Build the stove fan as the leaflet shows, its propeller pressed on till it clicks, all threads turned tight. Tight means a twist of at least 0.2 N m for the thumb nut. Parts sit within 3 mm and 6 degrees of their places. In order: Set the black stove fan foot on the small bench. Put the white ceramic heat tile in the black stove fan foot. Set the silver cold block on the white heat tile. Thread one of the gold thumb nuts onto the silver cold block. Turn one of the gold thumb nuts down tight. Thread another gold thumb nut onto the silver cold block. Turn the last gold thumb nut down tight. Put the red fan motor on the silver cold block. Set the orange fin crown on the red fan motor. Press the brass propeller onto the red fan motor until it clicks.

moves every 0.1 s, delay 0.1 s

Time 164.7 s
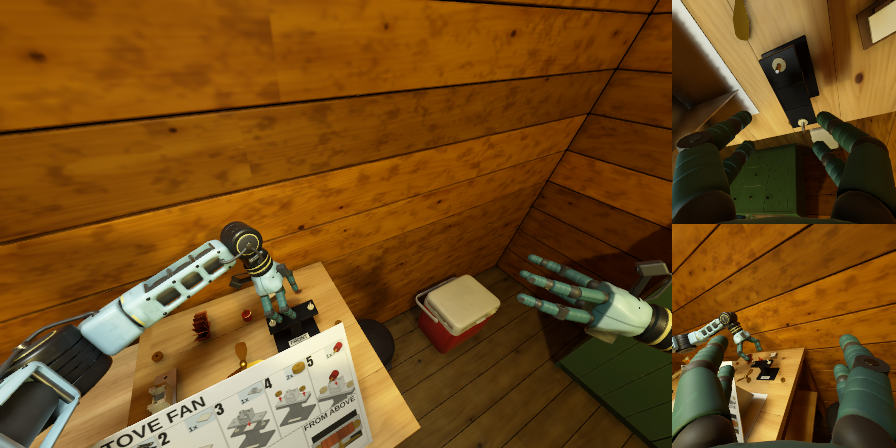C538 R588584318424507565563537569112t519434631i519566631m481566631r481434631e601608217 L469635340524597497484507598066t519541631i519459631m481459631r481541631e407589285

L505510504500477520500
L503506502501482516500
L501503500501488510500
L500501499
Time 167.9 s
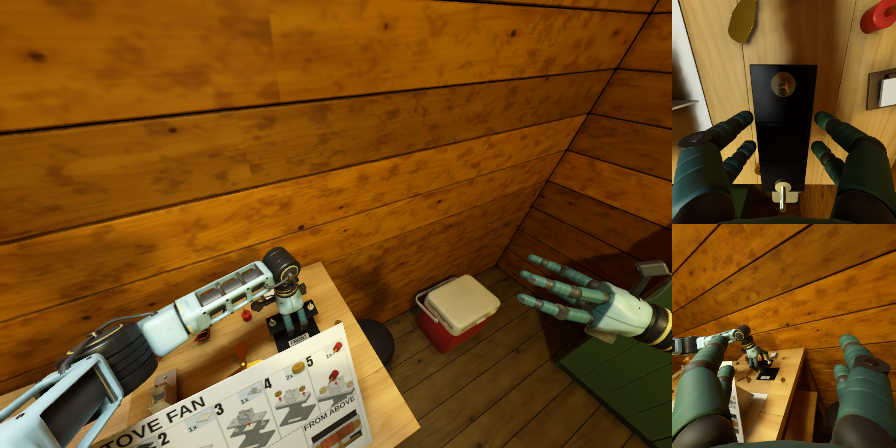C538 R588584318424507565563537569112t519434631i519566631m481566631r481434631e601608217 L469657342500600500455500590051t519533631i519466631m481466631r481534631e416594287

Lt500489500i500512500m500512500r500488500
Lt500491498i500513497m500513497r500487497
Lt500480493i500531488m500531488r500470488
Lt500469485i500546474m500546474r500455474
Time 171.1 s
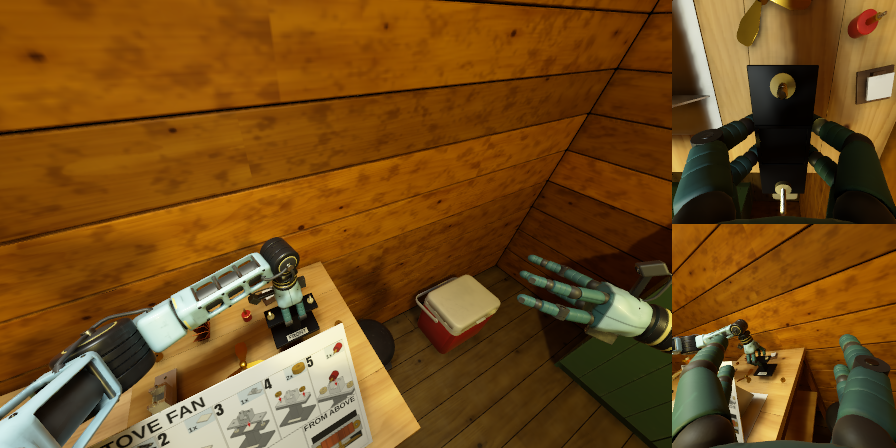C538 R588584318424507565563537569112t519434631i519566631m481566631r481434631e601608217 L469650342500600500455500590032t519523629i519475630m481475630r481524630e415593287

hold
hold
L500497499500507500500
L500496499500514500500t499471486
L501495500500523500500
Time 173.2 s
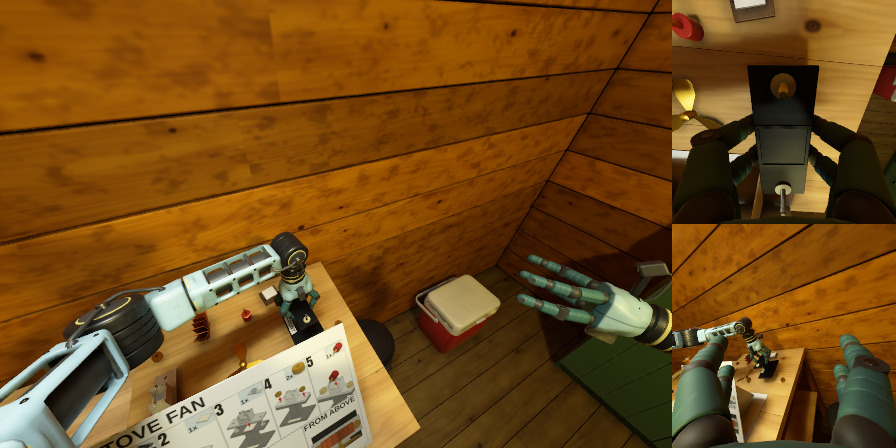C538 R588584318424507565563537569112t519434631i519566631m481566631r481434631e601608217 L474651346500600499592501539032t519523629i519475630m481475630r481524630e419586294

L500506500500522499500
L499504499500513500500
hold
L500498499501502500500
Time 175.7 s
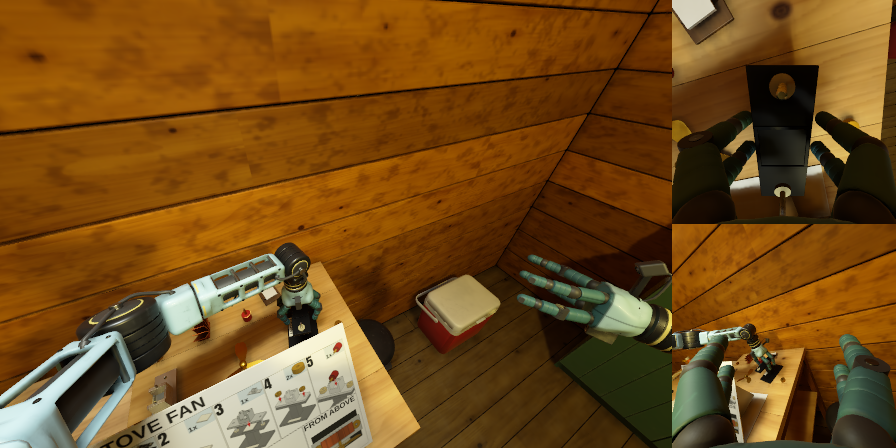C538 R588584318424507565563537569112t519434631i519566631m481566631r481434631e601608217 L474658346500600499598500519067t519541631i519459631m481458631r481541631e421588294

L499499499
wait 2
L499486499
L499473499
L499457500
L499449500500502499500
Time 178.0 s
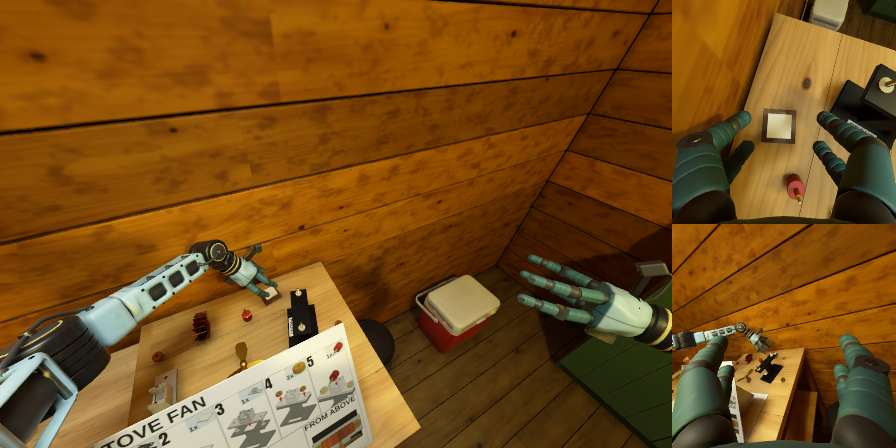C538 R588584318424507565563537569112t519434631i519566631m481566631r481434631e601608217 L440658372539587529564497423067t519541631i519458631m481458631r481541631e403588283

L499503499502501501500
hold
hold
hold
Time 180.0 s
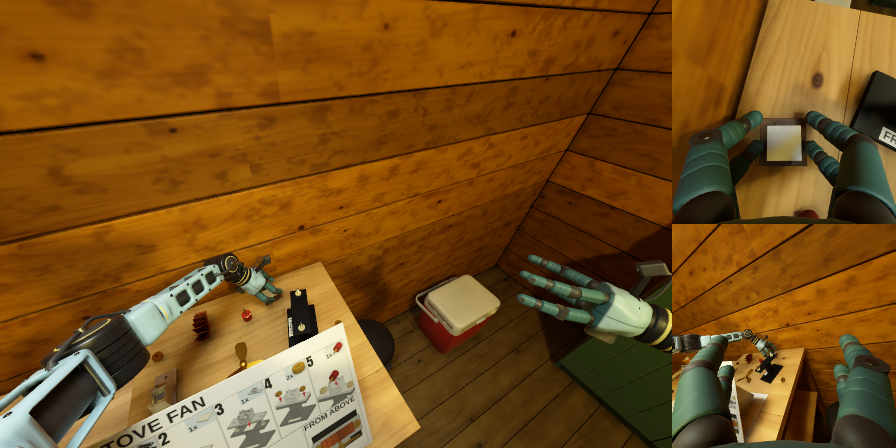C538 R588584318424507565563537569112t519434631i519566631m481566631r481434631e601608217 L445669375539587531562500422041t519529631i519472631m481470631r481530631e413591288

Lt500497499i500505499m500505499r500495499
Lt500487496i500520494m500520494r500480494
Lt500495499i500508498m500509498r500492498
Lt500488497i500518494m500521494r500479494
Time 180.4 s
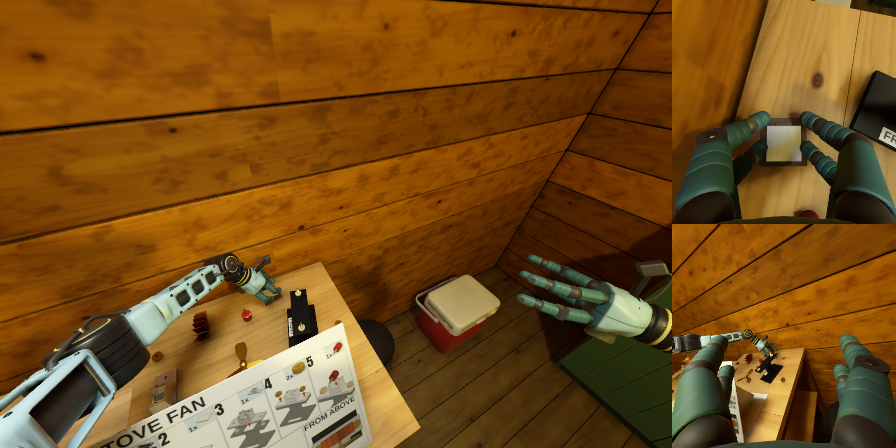C538 R588584318424507565563537569112t519434631i519566631m481566631r481434631e601608217 L445669375539587531562500422018t519519629i519485629m481474631r481526631e413591287

Lt500506502i500491502m500501500r500499500
Lr500498501
Lm500502500
Lt500503501i500493502
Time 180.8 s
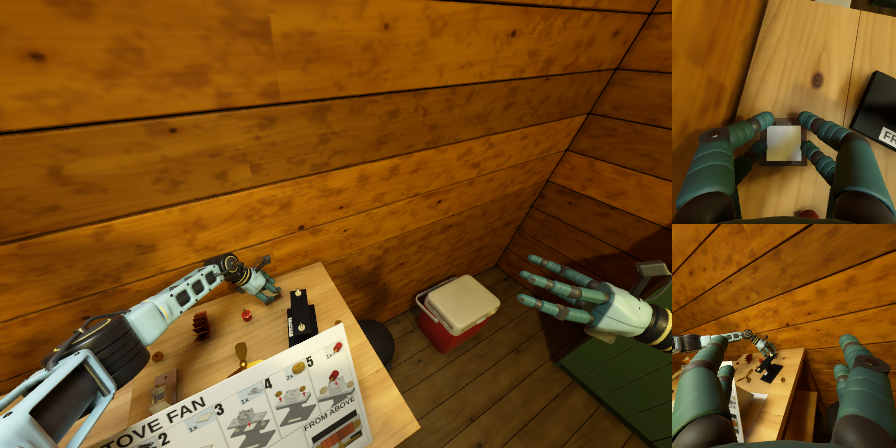C538 R588584318424507565563537569112t519434631i519566631m481566631r481434631e601608217 L445669375539587531562500422029t519524631i519478630m481473631r481527632e413591287

hold
Lm500504500r500496499
hold
Lm500505500r500495499
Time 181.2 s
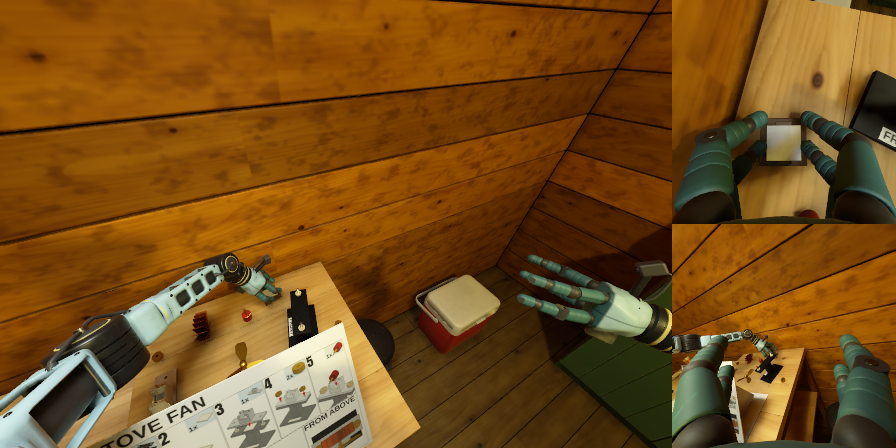C538 R588584318424507565563537569112t519434631i519566631m481566631r481434631e601608217 L445669375539587531562500422033t519525631i519475631m481473632r481526632e413591287

L500498499m500505499r500495499
L500495499
L499491499m500506499r500494499
L499486499
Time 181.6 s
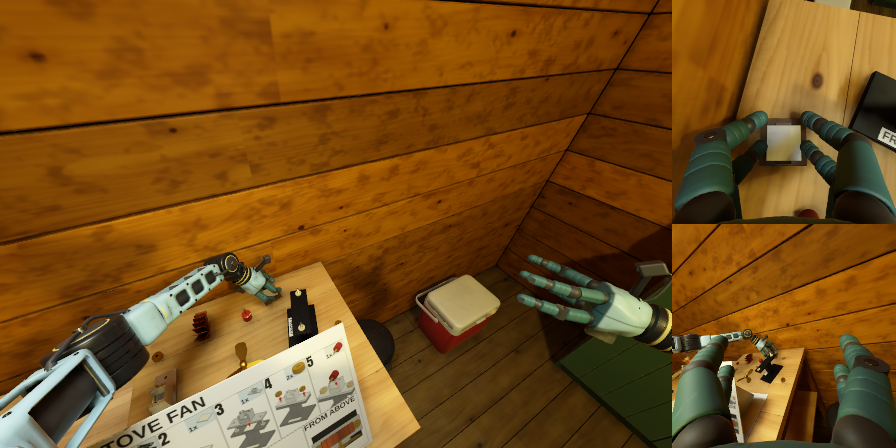C538 R588584318424507565563537569112t519434631i519566631m481566631r481434631e601608217 L445667375539587531562500422033t519525631i519475631m481474632r481526632e412591287

L499484499m500506498r500494498
L500484499m500507498r500493498
L500487499
L499491499
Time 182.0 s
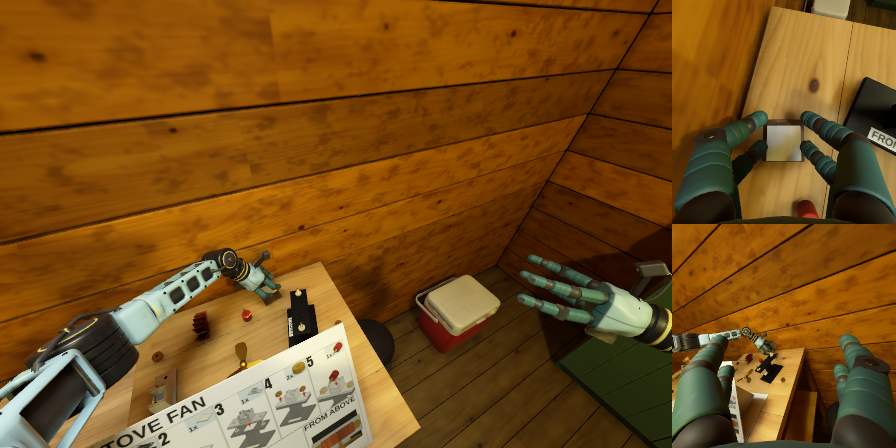C538 R588584318424507565563537569112t519434631i519566631m481566631r481434631e601608217 L445663375539587531562500422033t519525631i519475631m481474631r481526631e409589287

Lm500507498r500492498
Lm500508498
hold
Lr500492498
Lm500509498
L501492497500501500500r500491498
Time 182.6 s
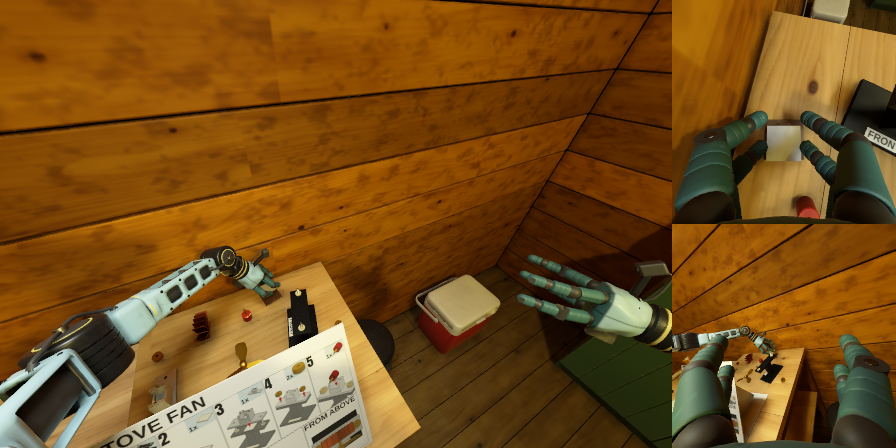C538 R588584318424507565563537569112t519434631i519566631m481566631r481434631e601608217 L444662375539587531562500422033t519525631i519475631m481474631r481526631e409589287

L503480494499504500500
L508465487497508501500
L515454478495512503500m500510498
L524450469494515505500r500490498
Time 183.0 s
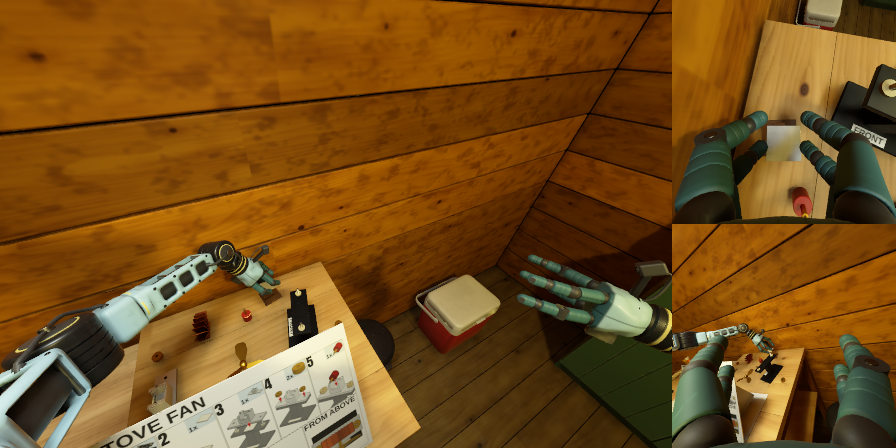C538 R588584318424507565563537569112t519434631i519566631m481566631r481434631e601608217 L447653372540588526557499418033t519525631i519475631m481474631r481526631e404586285

L533454462494517507500m500510497
L541463459494518508500m500511497
L548474457494518509500r500490497
L552487459495517511500r500489497
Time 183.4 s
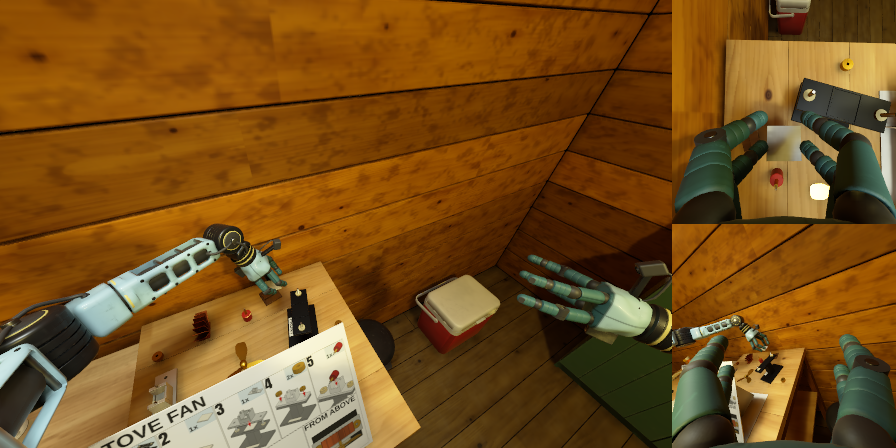C538 R588584318424507565563537569112t519434631i519566631m481566631r481434631e601608217 L459640359535593513540498408033t519525631i519475631m481474631r481526631e401581286

L554500462496516512500
L547512469498515512500m500511497
L535520478499512510500
L521520487500509507500r500488497
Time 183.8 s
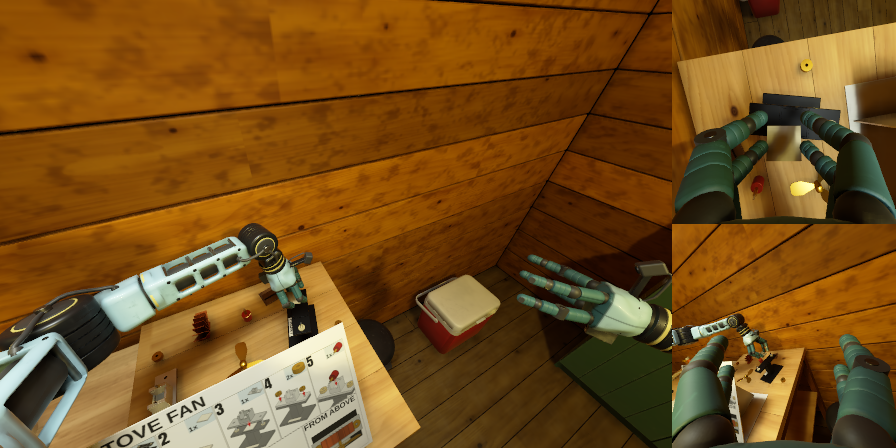C538 R588584318424507565563537569112t519434631i519566631m481566631r481434631e600608217 L475642348524597505524500403033t519525631i519475631m481474631r481526631e408582290

L509514493m500512497
hold
hold
Lr500487497
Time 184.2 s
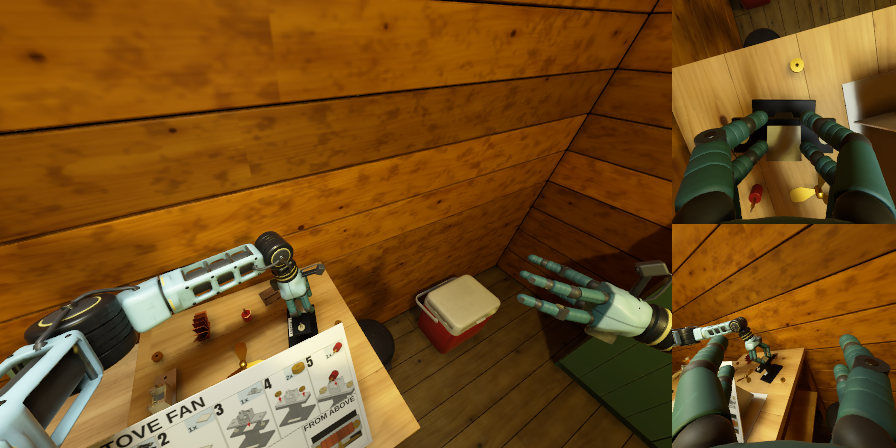C538 R588584318424507565563537569112t519434631i519566631m481566631r481434631e601608217 L477646347521598504520500402033t519525631i519475631m481474631r481526631e410583291

hold
Lm500513497
L499503500
L498507500501501501500r500486497
L498509499
L498508499
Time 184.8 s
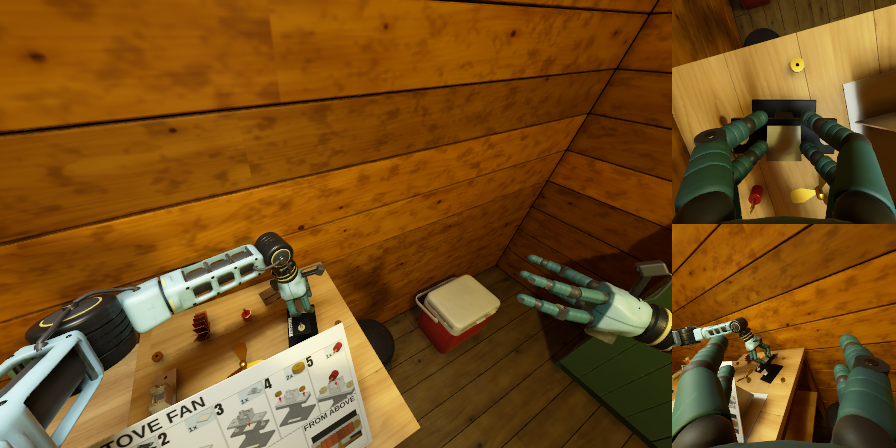C538 R588584318424507565563537569112t519434631i519566631m481566631r481434631e601608217 L477647347521598505519501402033t519525631i519475631m481474631r481526631e411583291

L498505499m500514496r500486496
L499503499
L500502499
L501501499
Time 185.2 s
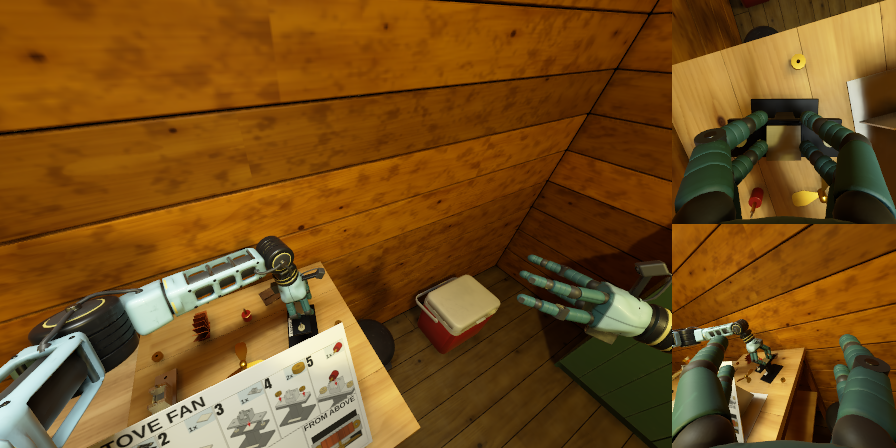C538 R588584318424507565563537569112t519434631i519566631m481566631r481434631e601608217 L477649347520598505519501402033t519525631i519475631m481474631r481525631e411584291

Lm500515496r500485496
L502500500
hold
hold
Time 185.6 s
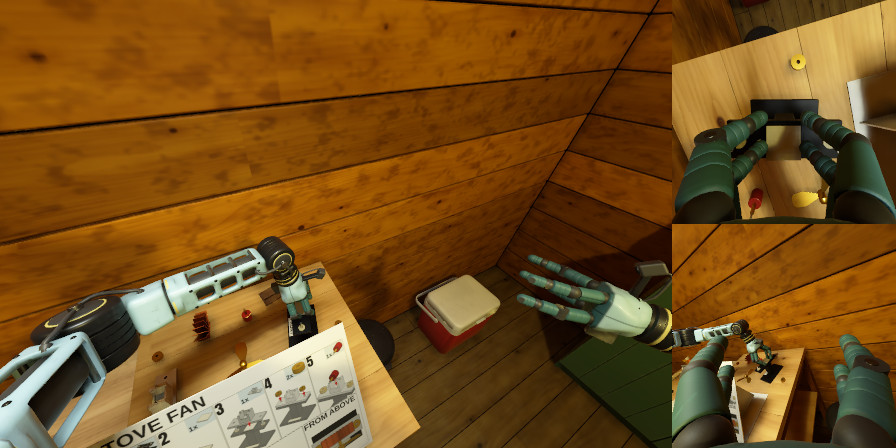C538 R588584318424507565563537569112t519434631i519566631m481566631r481434631e601608217 L477649347520598505519501402033t519525631i519475631m481474631r481525631e412584292

hold
Lt500506500i500494500m500510497r500491497
Lt500513500i500488500m500502498r500499498
Lm500499499r500501498
Lt500507500i500492500m500497499r500503498
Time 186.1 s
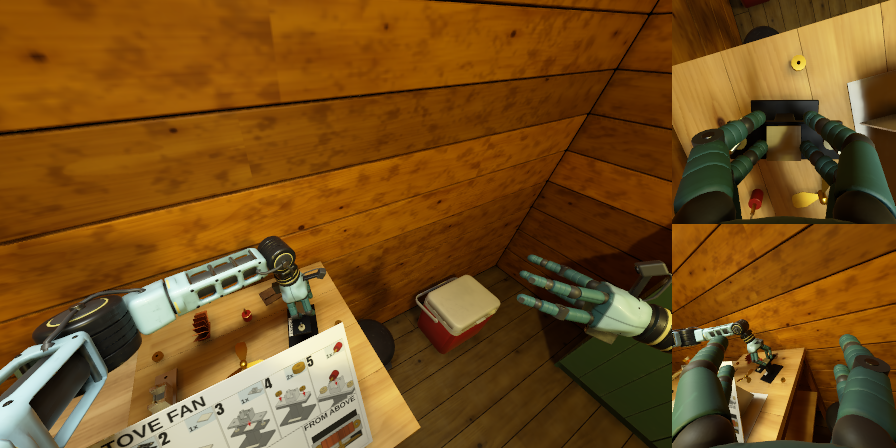C538 R588584318424507565563537569112t519434631i519566631m481566631r481434631e601608217 L477649347520598505519501402048t519533631i519469631m481474631r481527631e412584292

Lm500496500r500504499
Lm500494500r500505500
Lm500492501r500507502
Lm500493501r500507502
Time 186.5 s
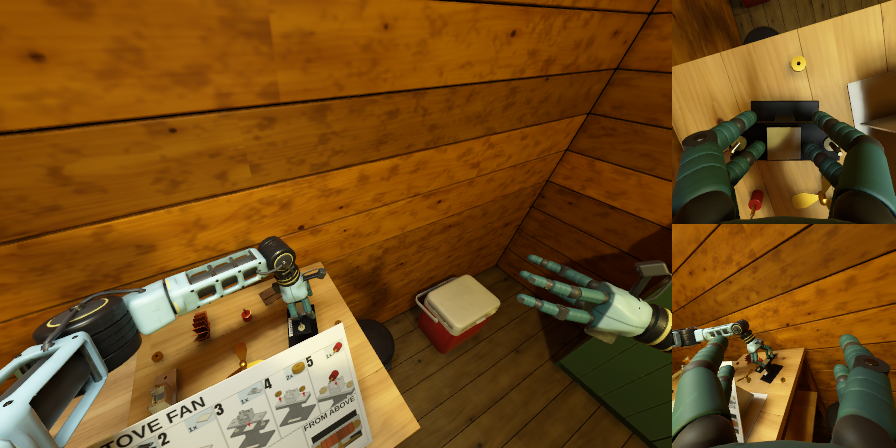C538 R588584318424507565563537569112t519434631i519566631m481566631r481434631e601608217 L478649347520598505519501402057t519537631i519464631m481468630r481532630e412584291

Lr500505501
hold
Lr500502500
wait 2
Lt500495500i500505500m500505500r500495500
L500499499
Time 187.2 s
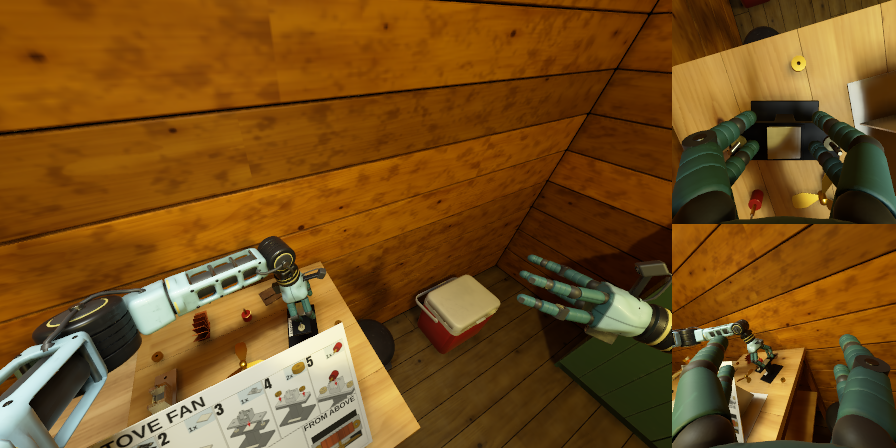C538 R588584318424507565563537569112t519434631i519566631m481566631r481434631e601608217 L477649347520598505519501402057t519537631i519464631m481464631r481537631e412584291

Lt500495500i500505500m500505500
Lt500497499i500505499m500505499r500495499
L499499498t500487497i500520495m500519495r500481496
Lt500499500i500502500m500501500r500499500
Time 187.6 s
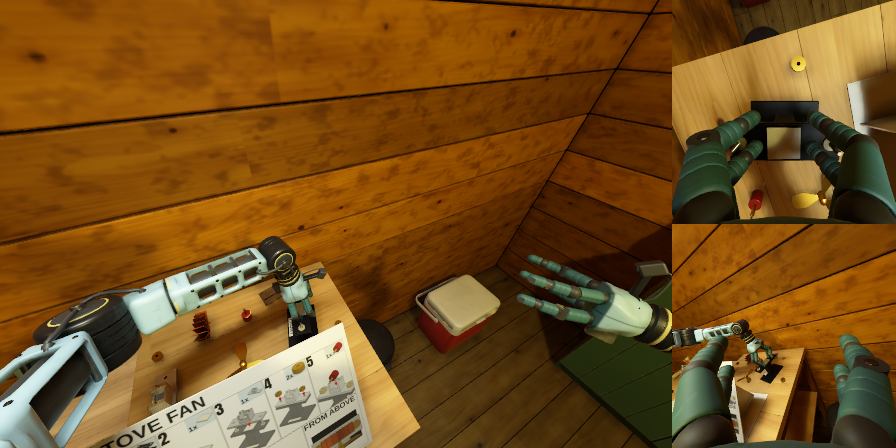C538 R588584318424507565563537569112t519434631i519566631m481566631r481434631e601608217 L478649347520598505519501402045t519531631i519470631m481470631r481531631e412584291

Lr500502501
L499500498i500492502
hold
hold
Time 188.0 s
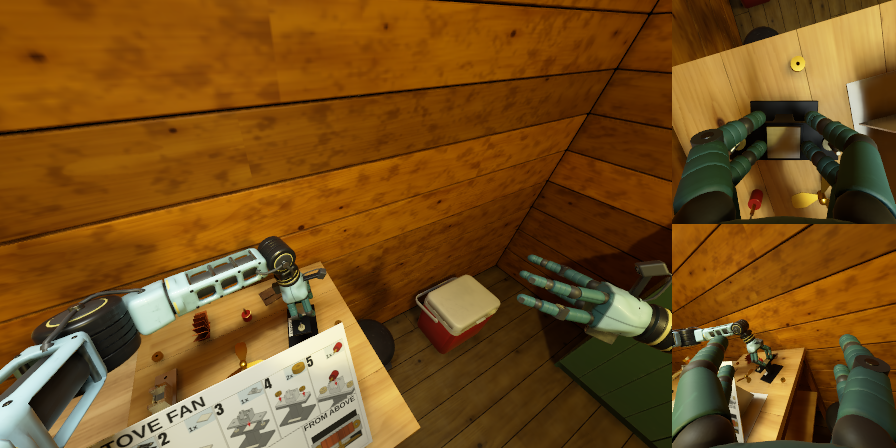C538 R588584318424507565563537569112t519434631i519566631m481566631r481434631e601608217 L478649347520598505519501402042t519530631i519472631m481471631r481529631e412584291

hold
L498491499t500506500i500494500m500494500r500506500
L496483498t500509500i500490500m500491500r500510500
L494473498e494494500
L490468495
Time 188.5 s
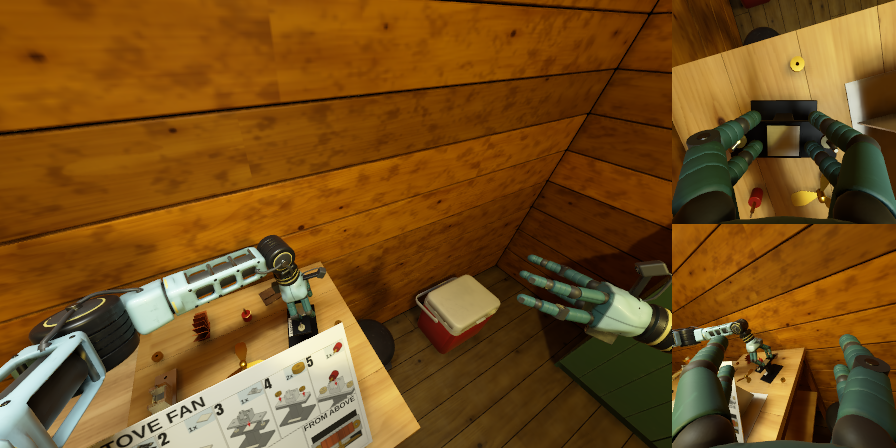C538 R588584318424507565563537569112t519434631i519566631m481566631r481434631e601608217 L477646346520598505519501402055t519536631i519465631m481465631r481535631e410583291

L480465488
L466465478499500500500i500499500r500501500
L452472467
L441479460
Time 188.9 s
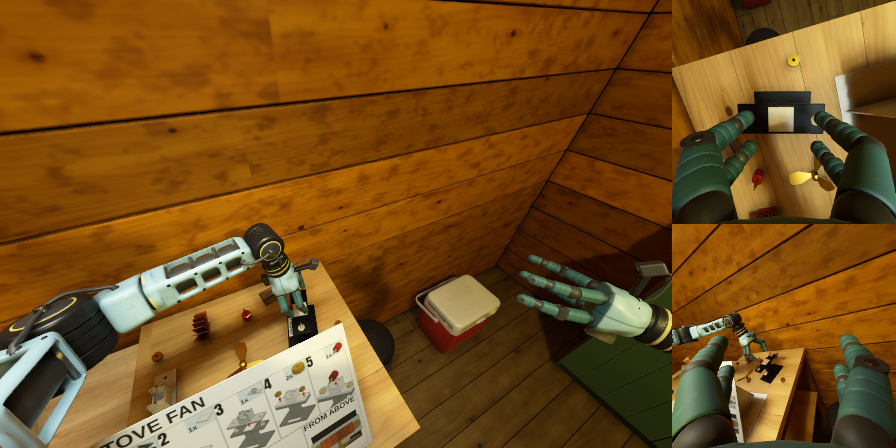C538 R588584318424507565563537569112t519434631i519566631m481566631r481434631e600608217 L470635342520598505519501402062t519539631i519461631m481462631r481539631e399578286

L435488456
L433494455499499500500
L432500455499497499500
L432503456499495499500
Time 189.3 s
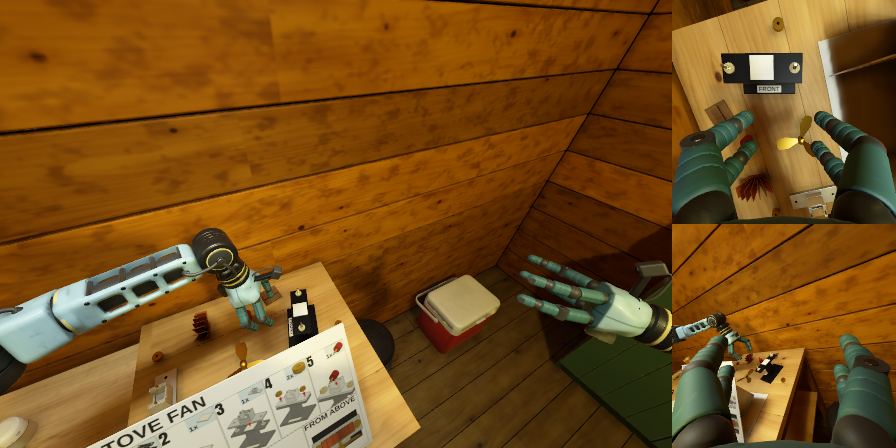C538 R588584318424507565563537569112t519434631i519566631m481566631r481434631e601608217 L449631329521598506520501402062t519539631i519461631m481461631r481539631e382571269

L432507457499494498500
L432510458499494498500
L431514459499493498500
L431516460500493498500
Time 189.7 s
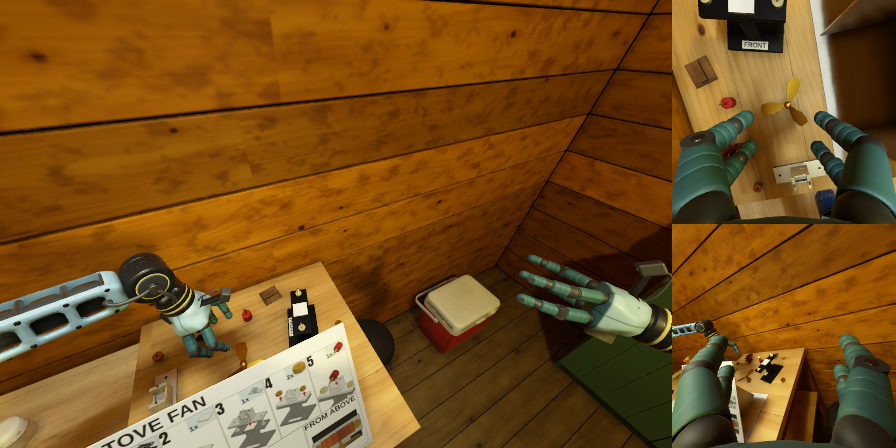C538 R588584319424507565563537569112t519434631i519566631m481566631r481434631e601608217 L424634313523597507527500404062t519539631i519461631m481461631r481539631e373556248

L432520461500492498500
L434524463500492498500
L438530466500492498500e502482476
L444534470501492498500
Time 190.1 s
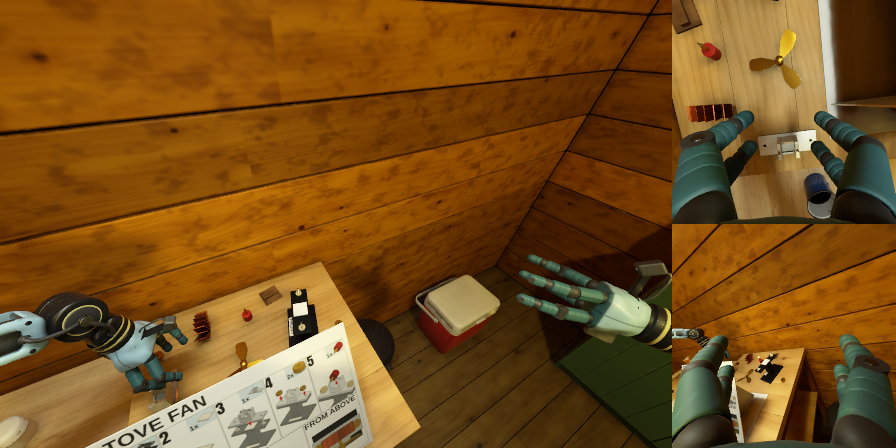C538 R588584319424507565563537569112t519434631i519566631m481566631r481434631e601608218 L405640303525596509535500406062t519539631i519461631m481461631r481539631e373545236

L457536478501492498500
L472534486501493499500
L486524492500495500500
hold
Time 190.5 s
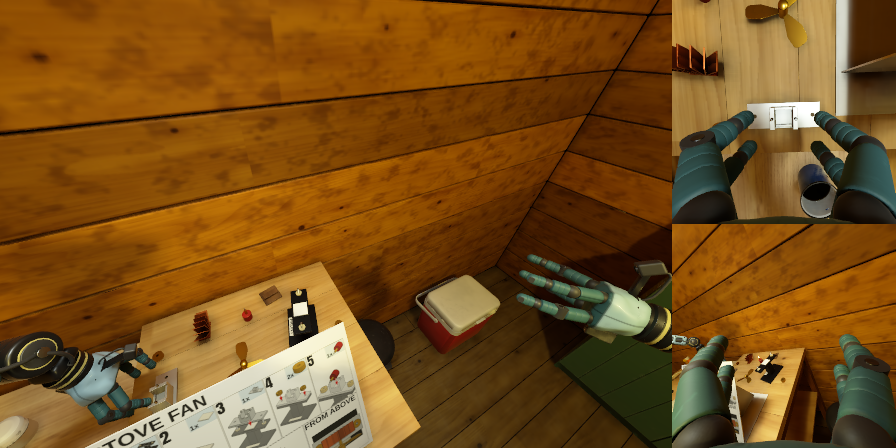C538 R588584319424507565563537569112t519434631i519566631m481566631r481434631e601608218 L391653296527596512543500410062t519539631i519461631m481461631r481539631e373546235

L499504498
L501500499500500500500
hold
hold
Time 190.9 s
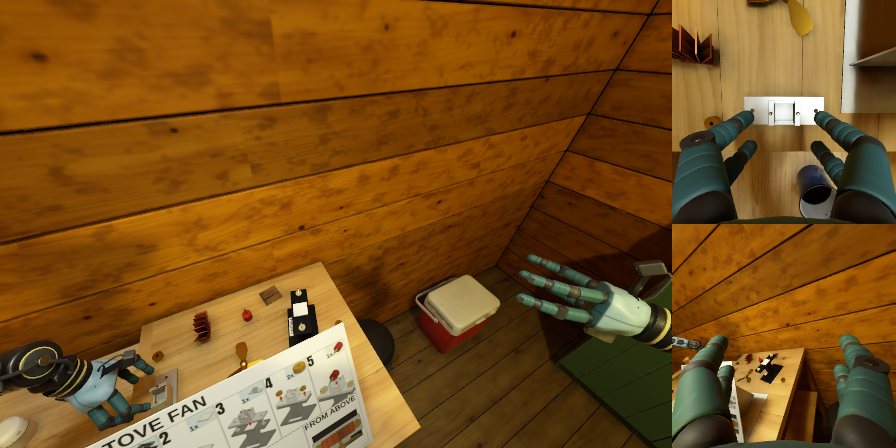C538 R588584319424507565563537569112t519434631i519566631m481566631r481434631e601608217 L390654296526596512544499410062t519539631i519461631m481461631r481539631e373547235

hold
L503508501
L506516501
L508523502
L508524502501499500500
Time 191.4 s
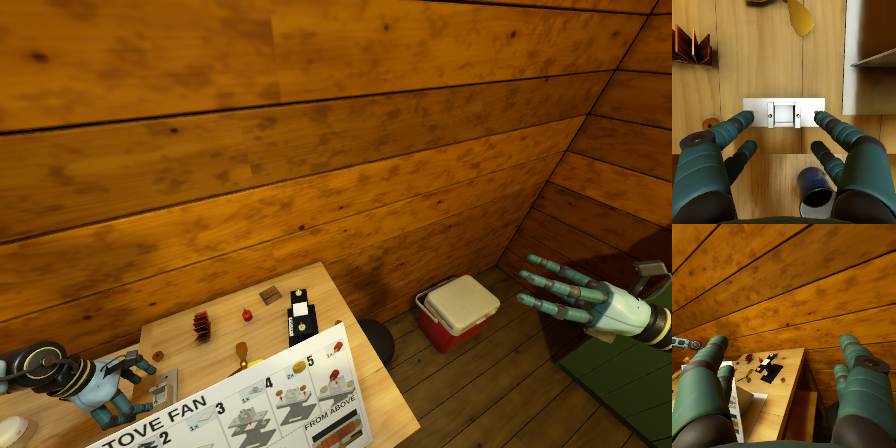C538 R588584319424507565563537569112t519434631i519566631m481566631r481434631e601608218 L392658296527596512544499410062t519539631i519461631m481461631r481539631e373549238

L507523502
L507522502
L505517501
L504512501
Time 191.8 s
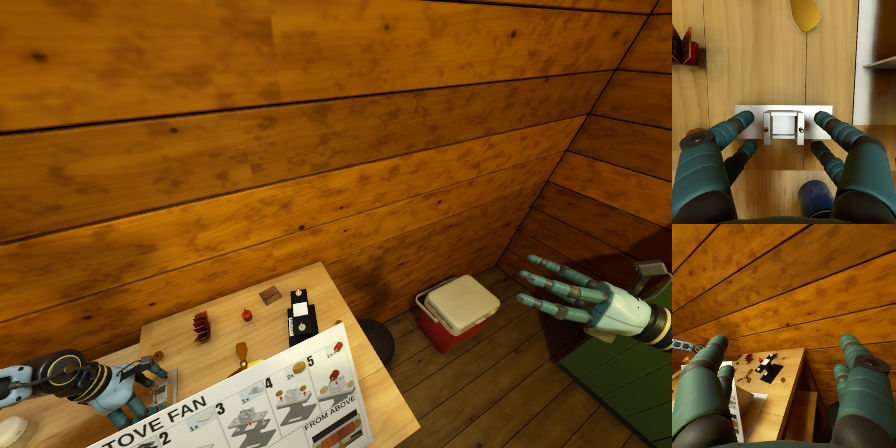C538 R588584319424507565563537569112t519434631i519566631m481566631r481434631e601608217 L394665297527596513545500410062t519539631i519461631m481461631r481539631e373554242

hold
hold
L501500499
hold
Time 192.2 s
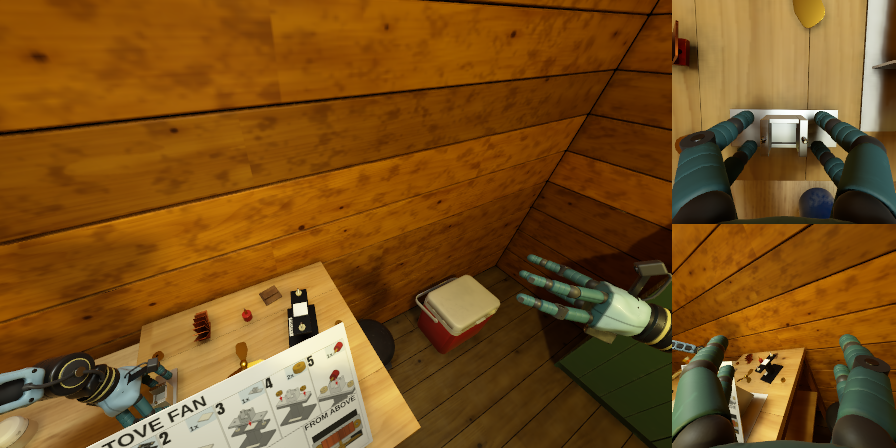C538 R588584319424507565563537569112t519434631i519566631m481566631r481434631e601608217 L394667297526596513545500411062t519539631i519461631m481461631r481539631e373555243

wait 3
Lt500494500i500506500m500506500r500494500
Lt500488500i500512500m500512500r500488500
Lt500488500i500512500m500512500r500488500
Lt500497499i500505499m500505499r500495499
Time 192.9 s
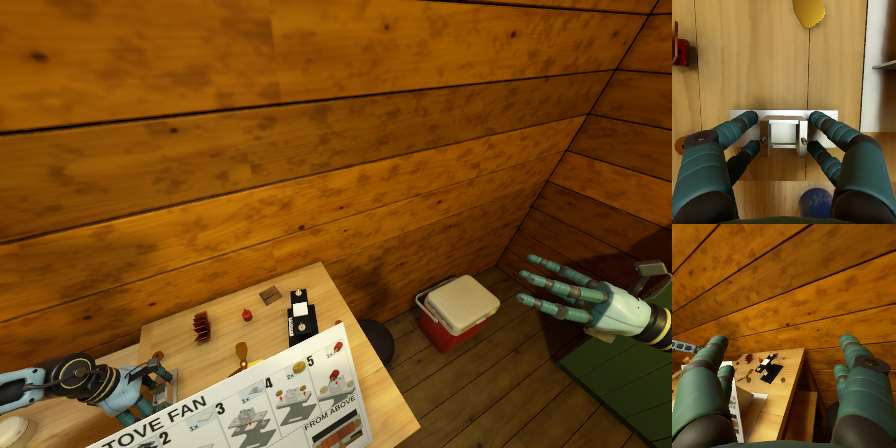C538 R588584319424507565563537569112t519434631i519566631m481566631r481434631e601608217 L394667297526596513545500411044t519529631i519470631m481470631r481530631e373555243

Lt500487497i500520495m500520495r500480495
Lt500476491i500536485m500536485r500464485
Lt500468487i500545476m500545476r500455476
hold
hold
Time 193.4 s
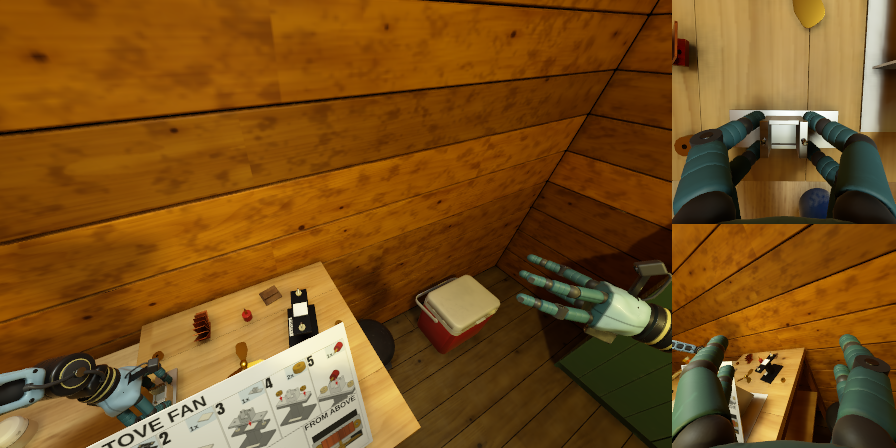C538 R588584319424507565563537569112t519434631i519566631m481566631r481434631e601608217 L394668297526596513545500411038t519527630i519473631m481472631r481527631e373555243

Lt500471488r500457477
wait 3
L501498499
L501497499
L501494499
L500490499
L500486499
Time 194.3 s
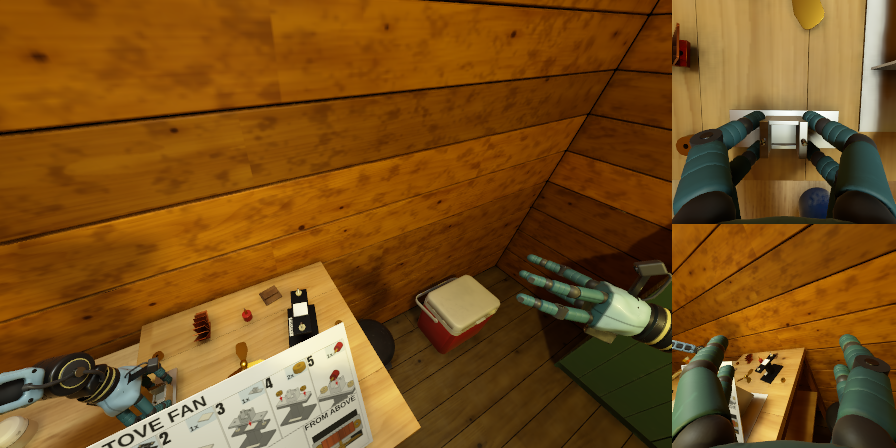C538 R588584319424507565563537569112t519434631i519566631m481566631r481434631e601608217 L395666297526596513545500410038t519526630i519473631m481473631r481527631e373554242

L500484499
L500484499
L501486499
hold
